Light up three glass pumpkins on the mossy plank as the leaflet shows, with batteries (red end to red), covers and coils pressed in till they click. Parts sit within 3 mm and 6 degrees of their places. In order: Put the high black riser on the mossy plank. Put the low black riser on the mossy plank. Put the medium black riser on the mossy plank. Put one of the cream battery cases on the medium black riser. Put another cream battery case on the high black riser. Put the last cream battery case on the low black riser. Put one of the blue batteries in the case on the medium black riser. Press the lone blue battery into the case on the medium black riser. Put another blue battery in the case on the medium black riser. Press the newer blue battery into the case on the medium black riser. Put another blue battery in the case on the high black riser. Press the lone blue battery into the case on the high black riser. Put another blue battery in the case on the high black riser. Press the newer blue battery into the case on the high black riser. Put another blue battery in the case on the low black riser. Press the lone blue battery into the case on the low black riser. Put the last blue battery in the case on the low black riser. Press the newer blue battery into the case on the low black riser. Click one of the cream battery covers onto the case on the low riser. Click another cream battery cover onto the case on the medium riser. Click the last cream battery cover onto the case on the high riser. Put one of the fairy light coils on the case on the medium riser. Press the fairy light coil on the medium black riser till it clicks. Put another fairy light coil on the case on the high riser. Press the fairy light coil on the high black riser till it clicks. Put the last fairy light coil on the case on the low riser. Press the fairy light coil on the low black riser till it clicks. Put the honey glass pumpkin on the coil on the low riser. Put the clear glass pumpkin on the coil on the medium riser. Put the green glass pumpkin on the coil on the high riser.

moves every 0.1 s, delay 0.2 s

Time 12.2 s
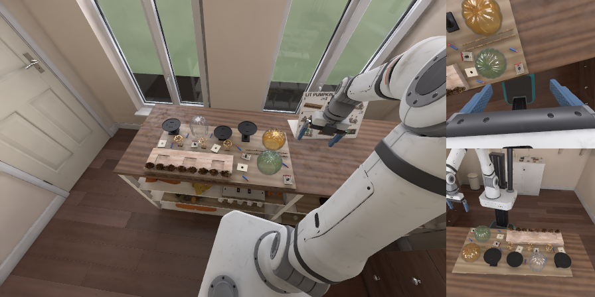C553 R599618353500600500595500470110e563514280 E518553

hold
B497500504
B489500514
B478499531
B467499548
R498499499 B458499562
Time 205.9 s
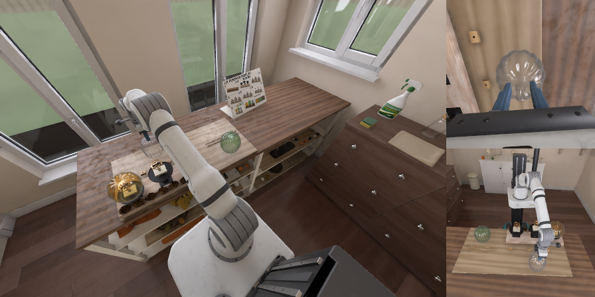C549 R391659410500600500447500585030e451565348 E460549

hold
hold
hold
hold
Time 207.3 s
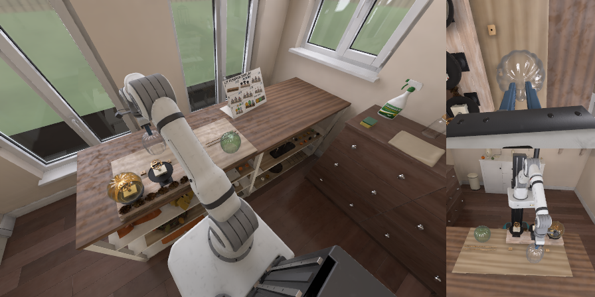C549 R404642404500600500447500585018e461546340 E460549

R548457476
R548457475500500500500
R548459475
R550461475
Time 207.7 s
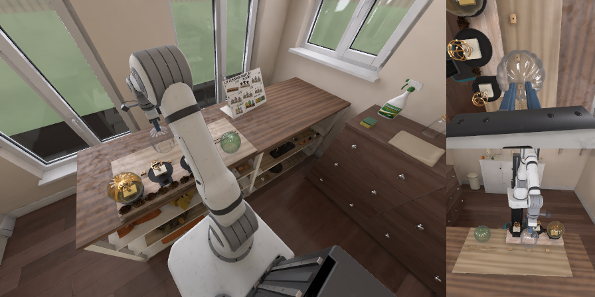C549 R424625395500600500447500585018e477528328 E460549

R550465475
R547472476
R541479479
R532487484
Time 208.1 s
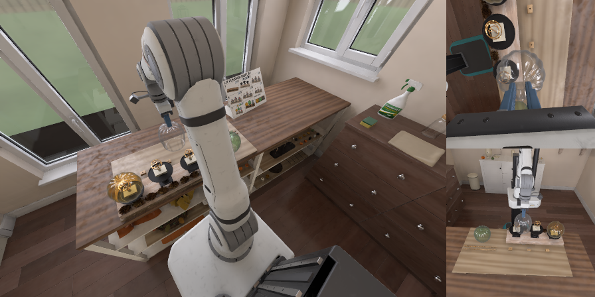C549 R444609384499600500447499585018e493517311 E460549

R524495488
R515509493
R507521497
R501533500
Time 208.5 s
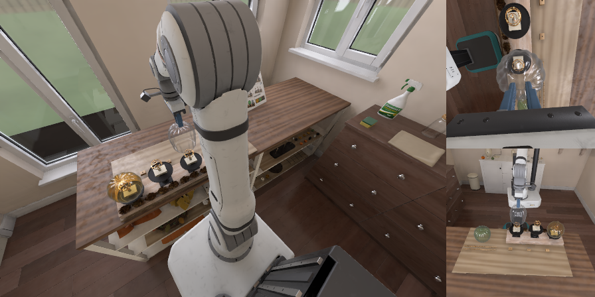C549 R458604377500600500447500585018e501513300 E460549

R500538500
R500538500
R500535500
R500527500
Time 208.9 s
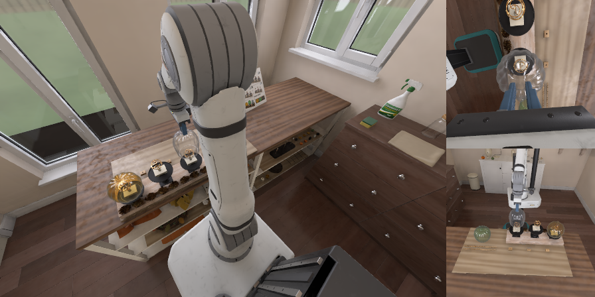C549 R460616376500600500447500585018e500514304 E460549

R500517499
R500507499
hold
hold
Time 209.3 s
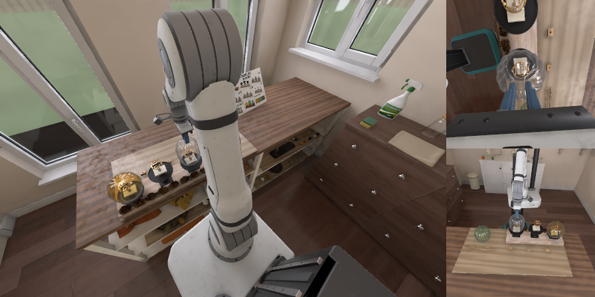C549 R460629376500600500447500585018e497516310 E460549

hold
R501500500
R502503500
R502506500
R501508500
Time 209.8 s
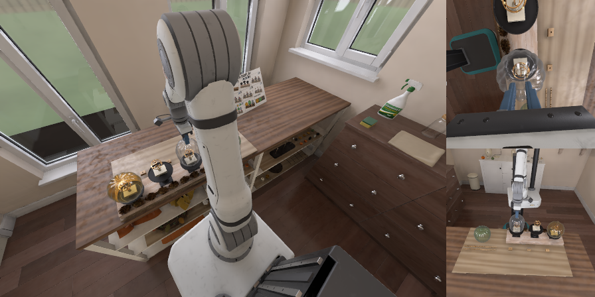C549 R460629376500600500447500585018e497516310 E460549

R500508499
R500506499
R500504500
R501503500
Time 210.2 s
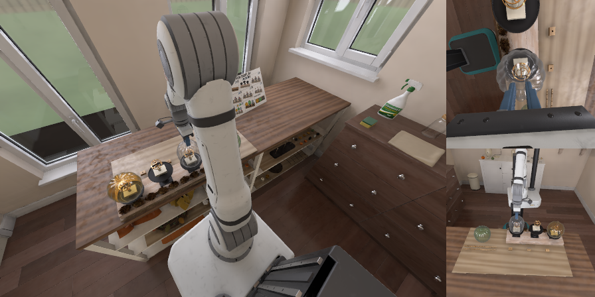C549 R461633376500600500447500585018e496516312 E460549

hold
hold
hold
R500499500
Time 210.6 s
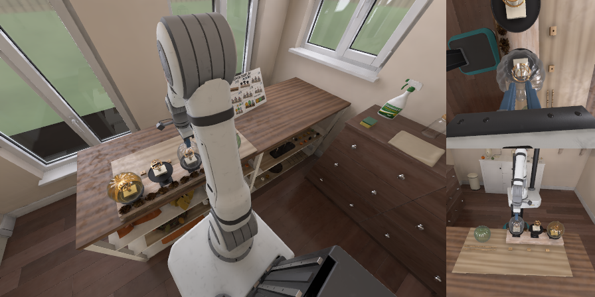C549 R461635376500600500447500585018e495517313 E460549

hold
hold
R500500500500500500515
hold
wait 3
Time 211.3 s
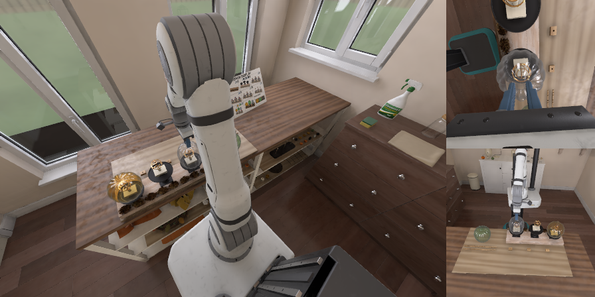C549 R461635376500600500447500585024e495517313 E460549

hold
hold
hold
R500500500500500500476
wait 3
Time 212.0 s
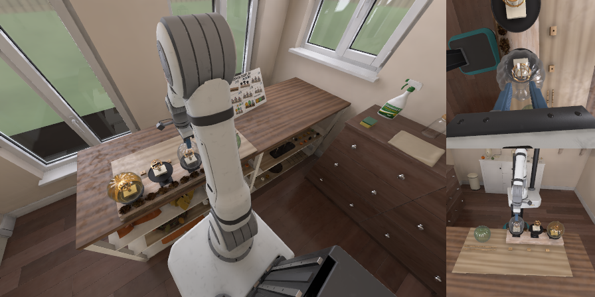C549 R461635376500600500447500585027e495517313 E460549

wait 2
R500499500
R500497500
R500496500
R499496500
R498498500
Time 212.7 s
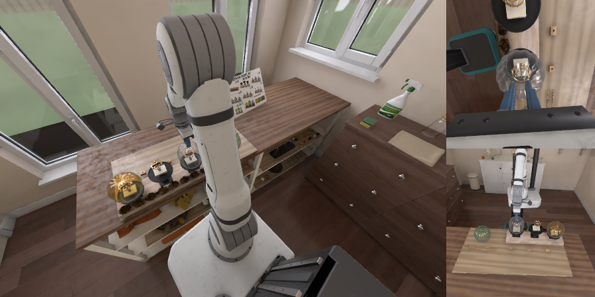C549 R461635376500600500447500585018e495517313 E460549

R499500500
R500502500
R500502500
R500501500500500500515
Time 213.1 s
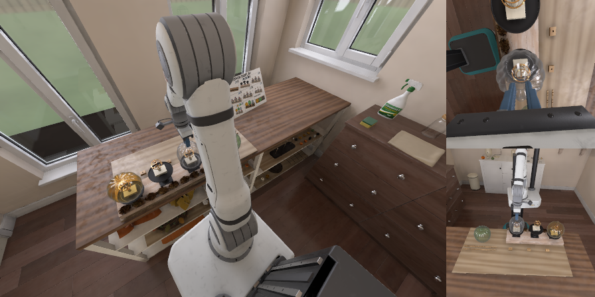C549 R460634376500600500447500585018e495517313 E460549

hold
hold
hold
hold
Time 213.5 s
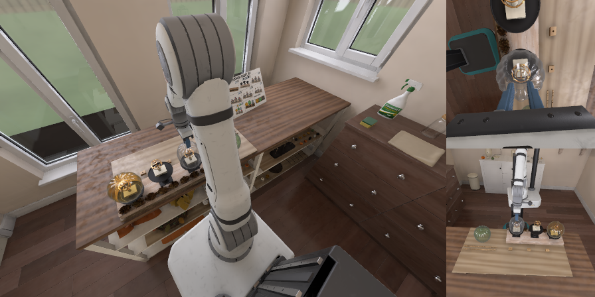C549 R460635376500600500447500585028e495517313 E460549

hold
R500489500
R501478500
R502470501
R506471504500501500500
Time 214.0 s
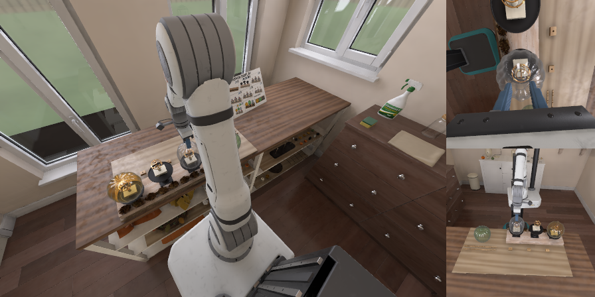C549 R460634376500600500447500585033e495517312 E460549

R513482511
R522496517500501500500
R531508525500502500500
R539514532500503500500
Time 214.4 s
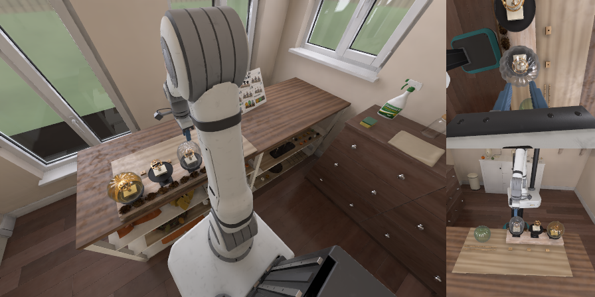C549 R463623379500600500448500585033e499515308 E460549

R546518536
R549519539500502499503
R551519540500503499500
R551520540501503499500
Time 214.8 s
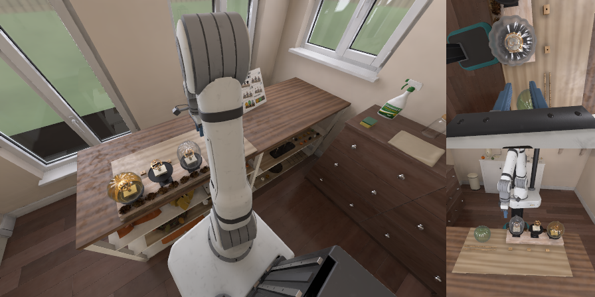C549 R478628391499600500450500587033e501517317 E460549

R550520539501503499500
R548518538501503499500
R542516534500503500500
R535515528
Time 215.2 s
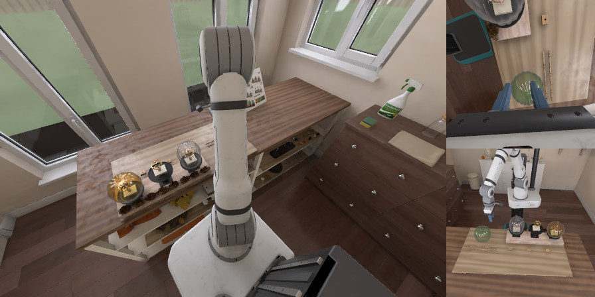C549 R499636407500600499454500589036e507524332 E460549

R525517520501501499500
R516520513501501499500
R508520506
R503516502
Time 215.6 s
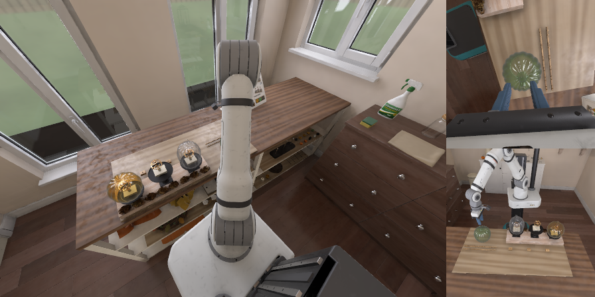C549 R514643419500600499457500590036e513531343 E460549

R500508500
R499502500
hold
hold
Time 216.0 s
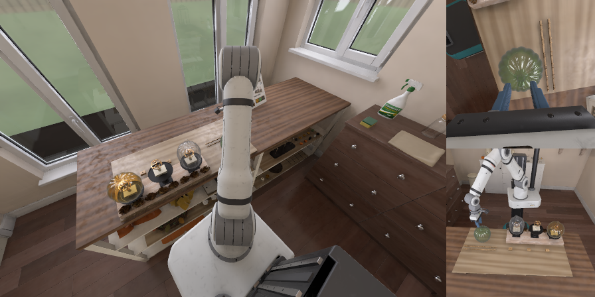C549 R516650421500600500457500590036e514534347 E460549

R500507500
R500514500
R500520499
R500521500
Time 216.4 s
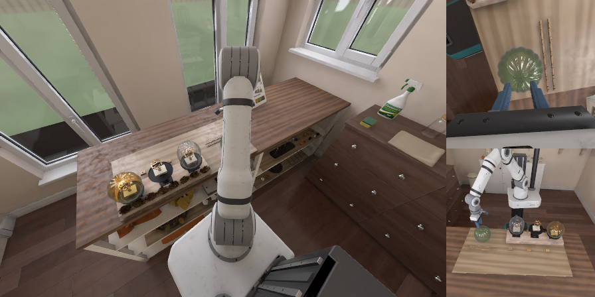C549 R516652421500600500457500590036e514535348 E460549

R501517500
R501512500
hold
hold
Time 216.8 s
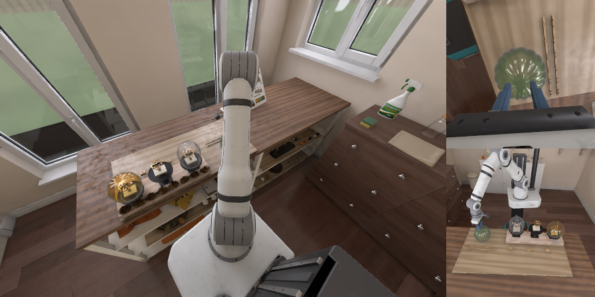C549 R516660421500600500457500590036e514538351 E460549

R500500500
R500500500500500500473
hold
hold
R500500500
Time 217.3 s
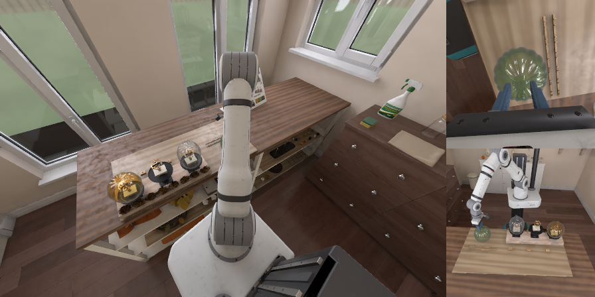C549 R516660421500600500457500590035e514539352 E460549

hold
hold
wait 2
R499489499
R497477497
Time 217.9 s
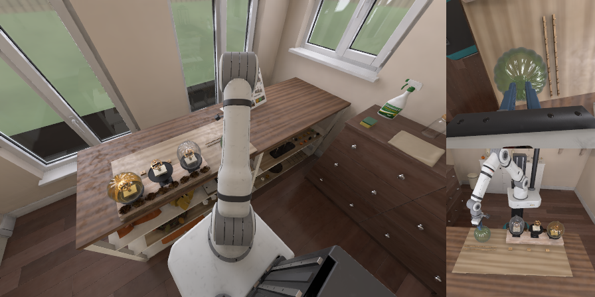C549 R516660421500600500457500590017e514539352 E460549

R490466493
R482460487
R473453481500499500500
R467448476
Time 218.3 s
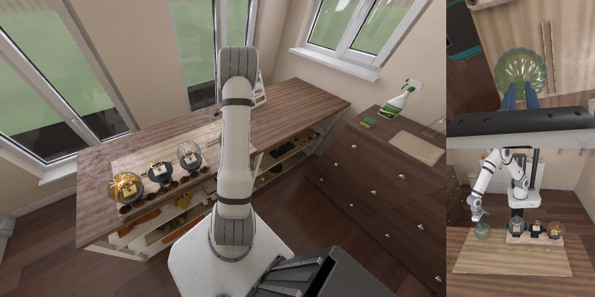C549 R513651419500600500457500590017e513535348 E460549

R464445473500498500500
R463445473
R463445474
R464445474500499501500
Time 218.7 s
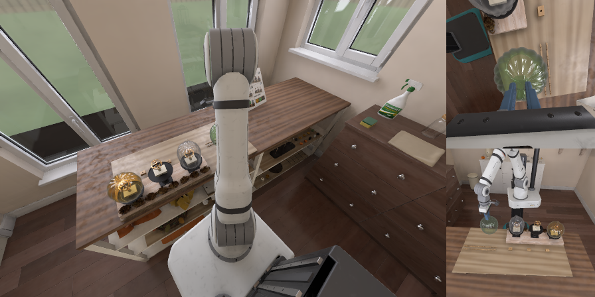C549 R500629409500600500456501590017e508524332 E460549

R464445474500498501500
R463445474
R463446474501499500500
R463449474501498500500
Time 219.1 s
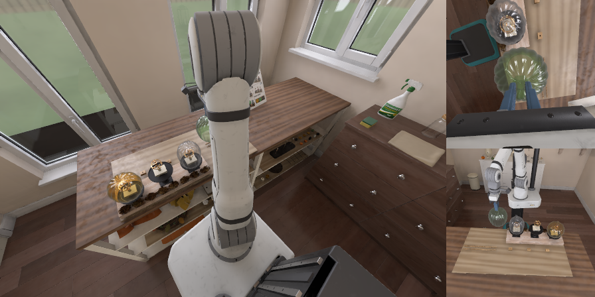C549 R485607398500600499454500589017e505516315 E460549

R461458472
R457470469500498501500
R452487466
R450501464499498500500
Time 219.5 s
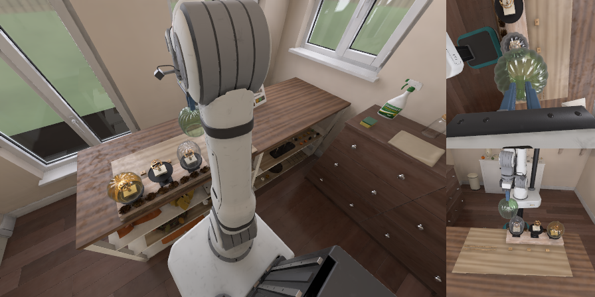C549 R469588386500600500452500588017e504513302 E460549

R447511463499498500500
R446516463500498501500
R447517462500498501500
R451516465
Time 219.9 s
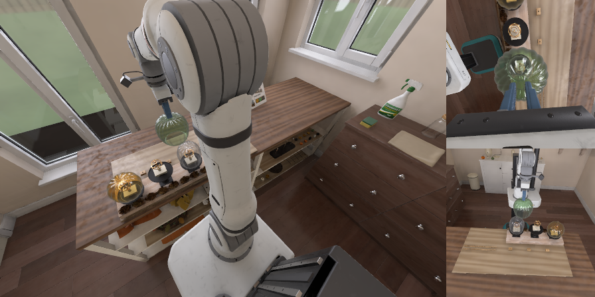C549 R448589371500600500450500587017e502512297 E460549

R460514471499499500500
R469513479499498500500
R481518487
R489526493
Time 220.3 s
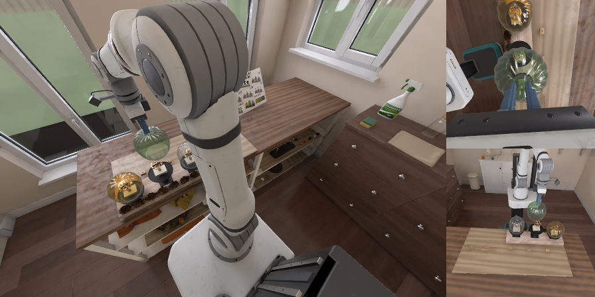C549 R429596357501600500448500586017e497513297 E460549

R496535497
R499540499
R500540500
R500538500
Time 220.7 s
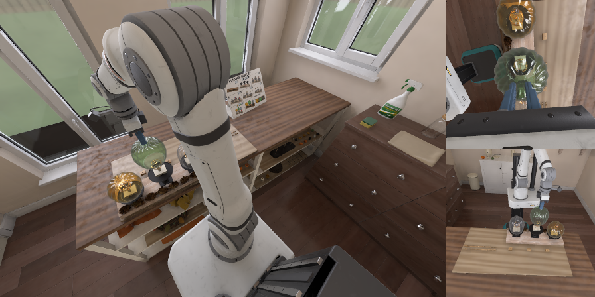C549 R425609355500600500447500585017e492514299 E460549

R500529500
R501518500
R501507500
hold
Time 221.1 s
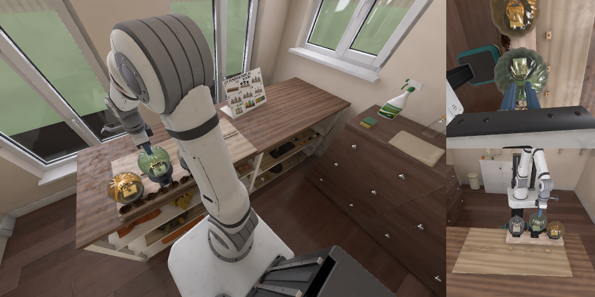C549 R425624355500600500447500585017e487516303 E460549

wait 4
R500498499
hold
hold
hold
R502501499
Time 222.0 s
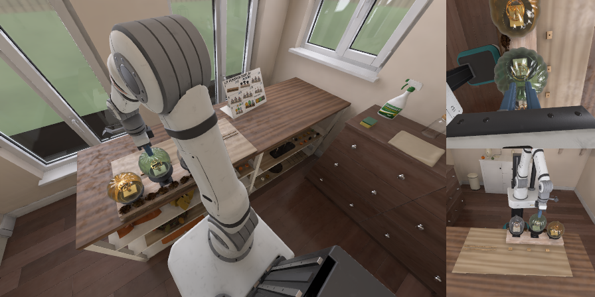C549 R425625355500600500447500585017e486516304 E460549

R502504499
R502507499
R501509499
R500508500
R500507500
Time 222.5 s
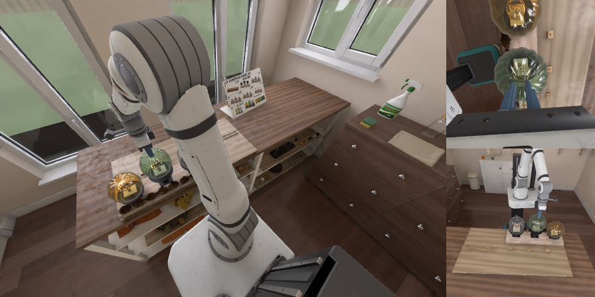C549 R426627354500600500447500585017e485517305 E460549

R500505500
R500503500
R500501500
hold
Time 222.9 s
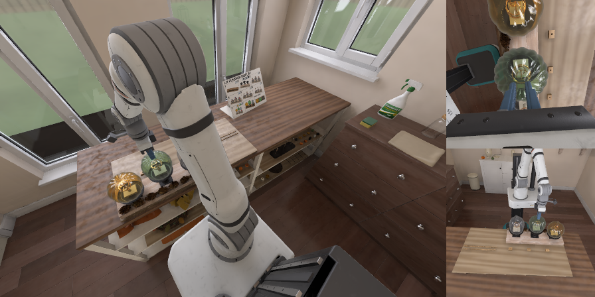C549 R426630354500600500447501585017e484517306 E460549

hold
R501500499501500501516
hold
R500500500500500500500
hold
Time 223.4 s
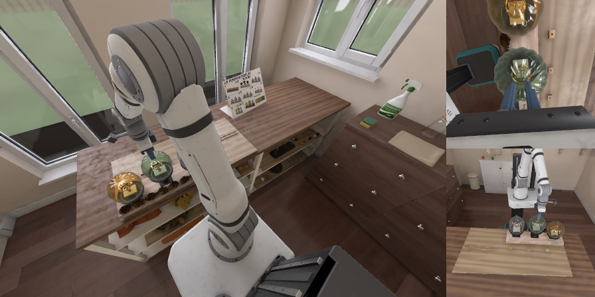C549 R426631354500600500447500585017e484517306 E460549

R500500500
hold
hold
hold
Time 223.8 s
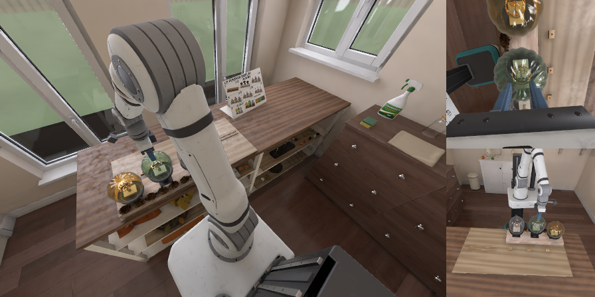C549 R426631354500600500447500585033e484517306 E460549

hold
hold
R500500500500500500475
hold
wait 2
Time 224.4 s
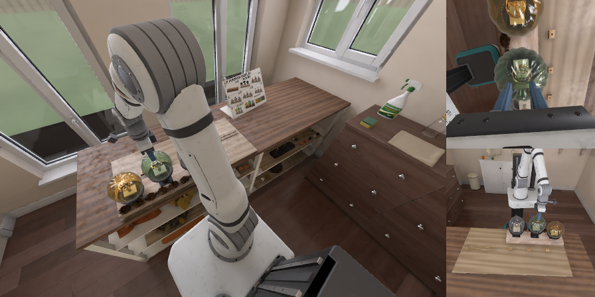C549 R426631354500600500447500585028e484517306 E460549

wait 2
R500499500
R500497500
R500496500
R499496501
R499498501
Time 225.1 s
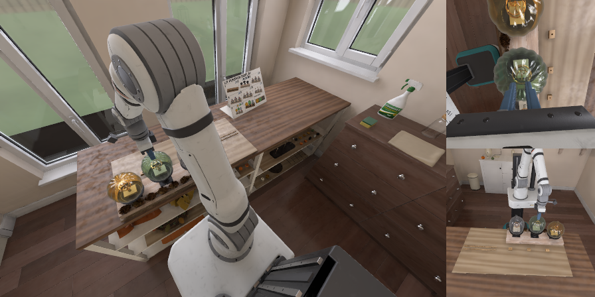C549 R426631354500600500447501585017e484517306 E460549

R499500501
R500501500
R500501499
R500501499500500500516
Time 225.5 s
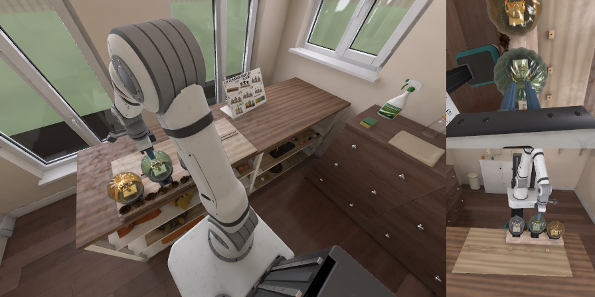C549 R425630355500600500447500585017e484517306 E460549

R500500500
hold
hold
hold
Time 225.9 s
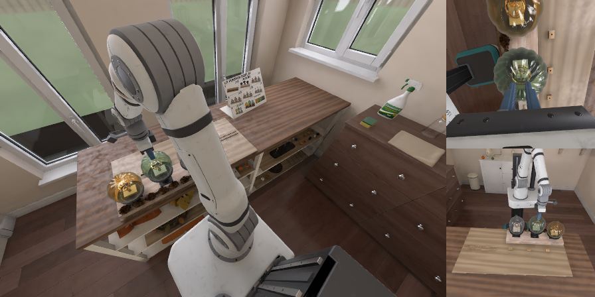C549 R425631355500600500447501585020e483518306 E460549

hold
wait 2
R500490500
R501479500500500500507
R502466498
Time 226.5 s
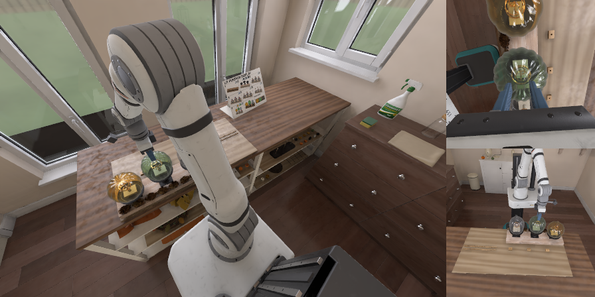C549 R425631355500600500447500585033e483518306 E460549

R505458495500500500536
R511455490
R517457486500500500540
R519463485500500500540
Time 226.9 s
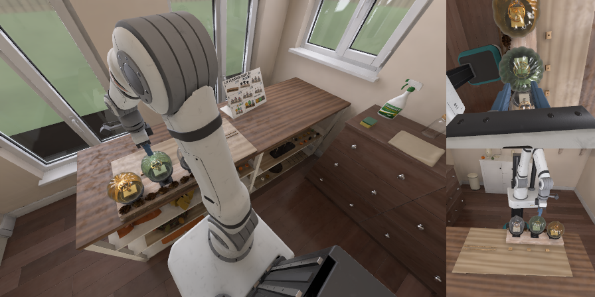C549 R426618354500600500447500585042e489515301 E460549

R516469487500500500540
R511478491
R507486494
R503493497
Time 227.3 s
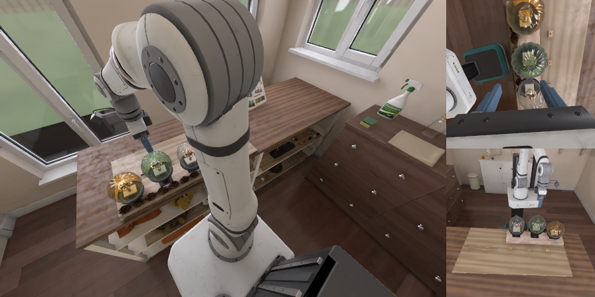C549 R433602348499600500447500585078e500512292 E460549

R501498499
hold
hold
hold
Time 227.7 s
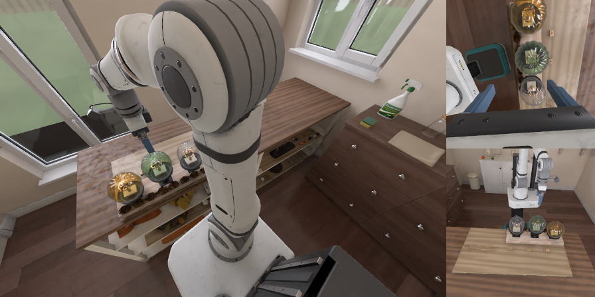C549 R435598347500600500447500585100e503511289 E460549

hold
hold
R499500500
hold
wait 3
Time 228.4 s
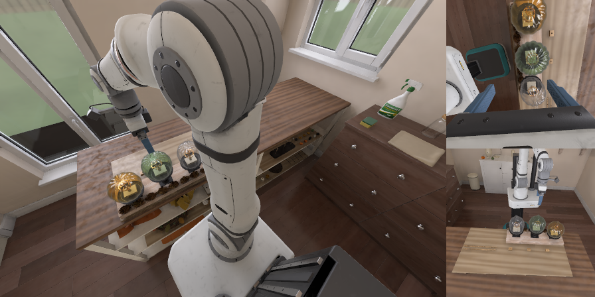C549 R435598347500600500447500585100e503511290 E460549

hold
hold
hold
hold
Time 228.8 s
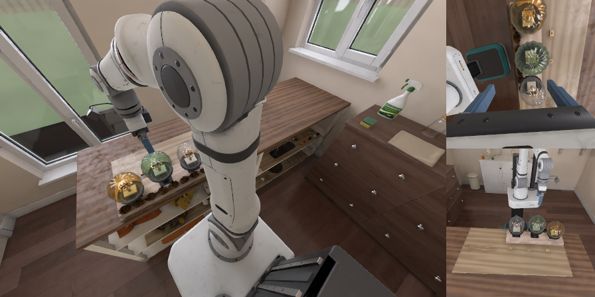C549 R435598347500600500447500585100e503511290 E460549

hold
hold
hold
hold
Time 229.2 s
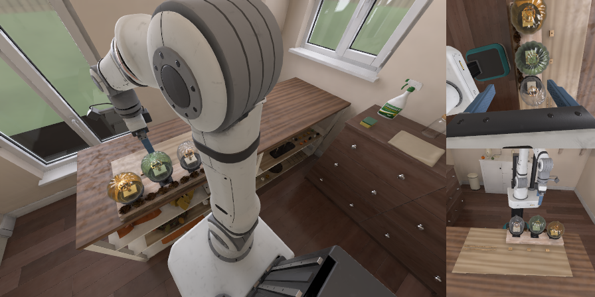C549 R435598347500600500447500585100e503511290 E460549

done
